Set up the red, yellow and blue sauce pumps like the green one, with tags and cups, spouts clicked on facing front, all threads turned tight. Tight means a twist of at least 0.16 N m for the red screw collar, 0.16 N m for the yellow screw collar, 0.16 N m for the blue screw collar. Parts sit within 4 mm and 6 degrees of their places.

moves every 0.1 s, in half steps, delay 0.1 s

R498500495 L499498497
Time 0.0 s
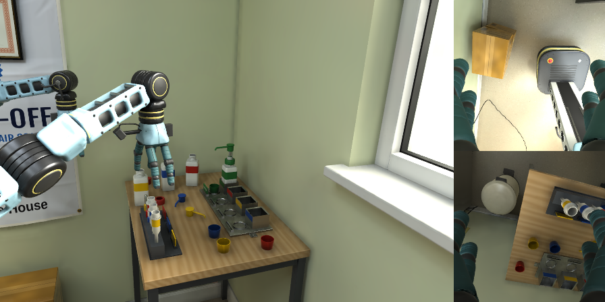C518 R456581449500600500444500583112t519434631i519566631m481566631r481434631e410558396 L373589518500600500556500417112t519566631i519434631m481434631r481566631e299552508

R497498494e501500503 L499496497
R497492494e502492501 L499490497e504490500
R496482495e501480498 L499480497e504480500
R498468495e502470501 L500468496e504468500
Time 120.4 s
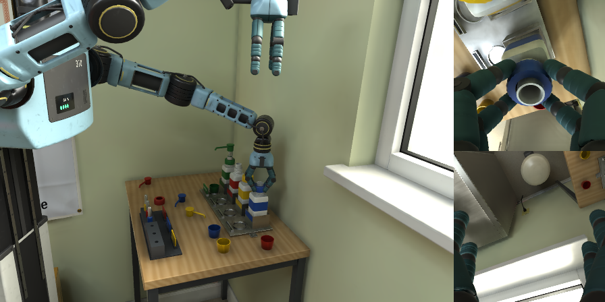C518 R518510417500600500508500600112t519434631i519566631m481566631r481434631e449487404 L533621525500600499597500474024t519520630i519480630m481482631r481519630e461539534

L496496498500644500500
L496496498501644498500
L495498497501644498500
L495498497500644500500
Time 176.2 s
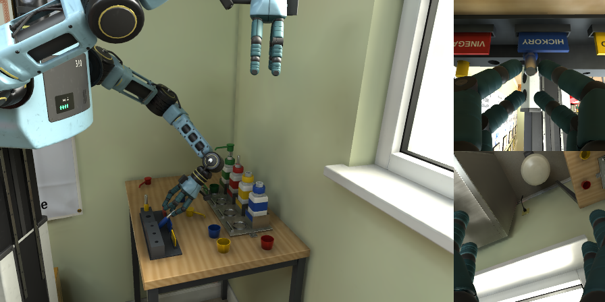C518 R518510417500600500508500600112t519434631i519566631m481566631r481434631e449488404 L455640515434571478532500405008t518513630i519489629m481492629r481508629e440553558

Lt500467476i500544459m500540461r500461462
Lt500468478i500542462m500538464r500463465
Lt500470481i500541465m500536467r500464468
L498496499t500471482m500536468r500465469
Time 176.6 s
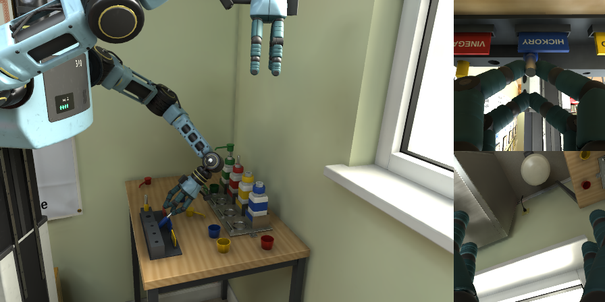C518 R518510417500600500508500600112t519434631i519566631m481566631r481434631e449488404 L455640515434571478532500405004t518511629i519491629m481496627r481505627e440553558

L498480499i500540466m500535469
L498462499t500472482i500540467r500465470
L498446499e500468522
Re501502498 L501436498501498498500t501472483i500539468m500534470r500466471
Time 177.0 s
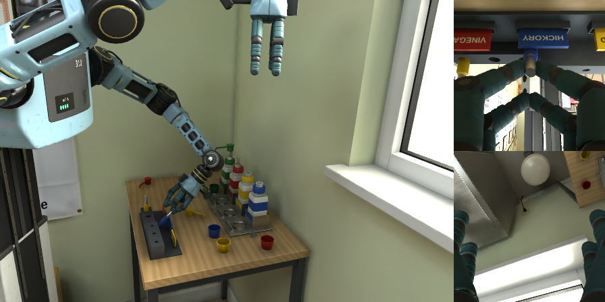C518 R518510417500600500508500600112t519434631i519566631m481566631r481434631e449488404 L455637515434572478532500405004t518511629i519491629m481496627r481505627e439550560

L525422500503490490500
L555410502507480483500
L594408506512468473500
L622414508517460468500
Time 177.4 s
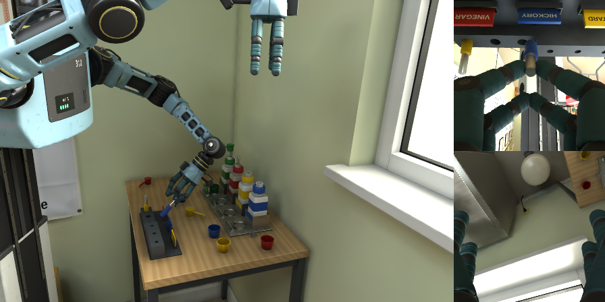C518 R518510417500600500508500600112t519434631i519566631m481566631r481434631e449487404 L460624515440576475538500407004t519511629i519491629m481496627r481505627e438542565

L639420510520456466500
L647424509523456465500
L649426508526456464500t499473484m500534471r500466472
L649426508528456465500
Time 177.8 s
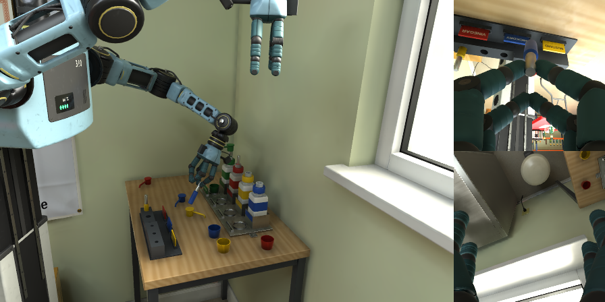C518 R518510417500600500508500600112t519434631i519566631m481566631r481434631e449487404 L484612517462589473559501419004t519511629i519491629m481496627r481505627e441537565

L647426507531454467500
L647424507532454469500
L648426506535454471500
L646430507536456474500
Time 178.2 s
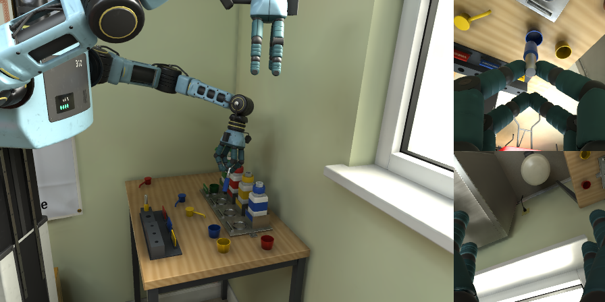C518 R518510417500600500508500600112t519434631i519566631m481566631r481434631e449487404 L509600519485597482578501437004t518511629i519491629m481496628r481505627e449532558

L622458503533462477500
L591488503527470483500
L552506500520482488500
hold
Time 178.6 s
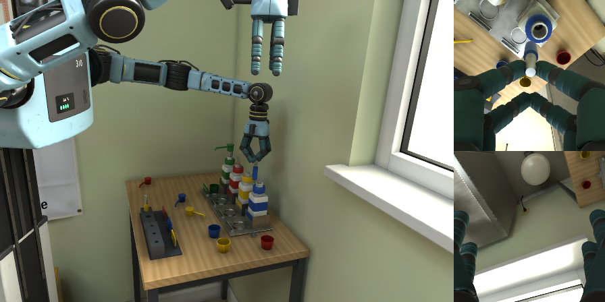C518 R518510417500600500508500600112t519434631i519566631m481566631r481434631e449487404 L529594520498600497589500455004t518511629i519491629m481496628r481505627e458530546

L504502500
hold
hold
hold
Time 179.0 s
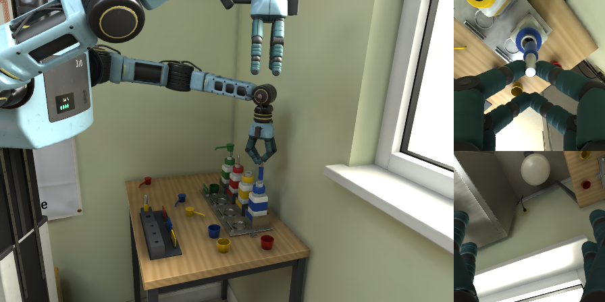C518 R518510417500600500508500600112t519434631i519566631m481566631r481434631e449487404 L531594521500600500590500457004t518511629i519491629m481496628r481505627e458530545

L495512497503500499500
L492524498504498500500
L492534498
L494536499
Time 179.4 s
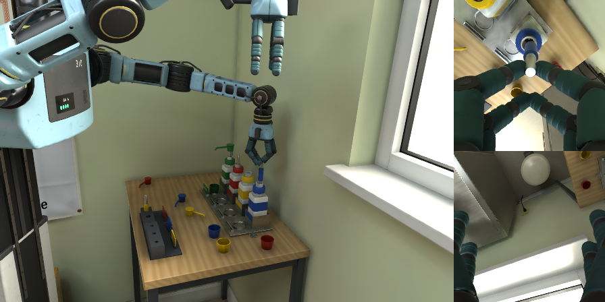C518 R518510417500600500508500600112t519434631i519566631m481566631r481434631e449487404 L531597521500600502590501457004t518511629i519491629m481496628r481505627e458531545

L496546500
L496556498
L496556500
L496546498
